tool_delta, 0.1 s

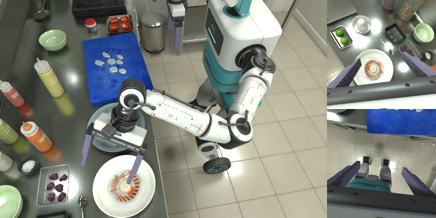R 47 644 827, 0 100 0, -17 0 99, 128. L -159 648 236, -34 85 -40, -93 -23 29, 128. Camera 885, 0 82 57, 100 0 0

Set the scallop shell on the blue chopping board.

R500500500 L485492511502492495500
